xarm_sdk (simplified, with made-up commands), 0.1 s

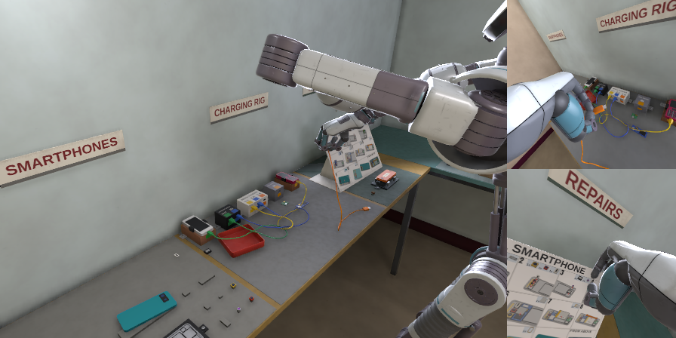R 719 -445 281, 26 0 -97, 95 -17 26, 4, tips 24 41 133, 27 76 136, 9 54 93. L 504 100 328, 24 -4 -97, -44 -89 -7, 0, tips 24 -49 134, 28 -66 136, 9 -55 83. Base. Camera -235 1059 825, 70 -57 -44, -63 -78 0
right.set_servo_cartesian([718.7, -444.8, 281.0, 165.0, -2.3, 80.6])
right.set_gripper_position(28)
right.move_thumb(24.3, 40.5, 133.2)
right.move_index(26.5, 75.8, 135.6)
right.move_middle(8.8, 53.8, 92.9)
left.set_servo_cartesian([504.0, 100.5, 328.0, -175.6, -13.2, -27.2])
left.set_gripper_position(0)
left.move_thumb(24.0, -49.5, 134.0)
left.move_index(27.5, -66.4, 135.8)
left.move_middle(8.8, -55.3, 82.5)
base.move(0.0, 0.0, 0.0)

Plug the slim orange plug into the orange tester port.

right.set_servo_cartesian([719.2, -444.6, 282.4, 165.0, -2.3, 80.6])
right.move_thumb(24.4, 40.3, 133.6)
right.move_index(26.6, 75.6, 135.6)
right.move_middle(8.8, 53.9, 93.1)
left.set_servo_cartesian([508.8, 139.0, 284.7, -176.7, -8.3, -21.0])
left.set_gripper_position(2)
left.move_thumb(25.0, -53.5, 132.0)
left.move_index(28.5, -62.4, 133.8)
left.move_middle(8.8, -54.3, 82.5)
base.move(-0.1, -0.2, 0.0)
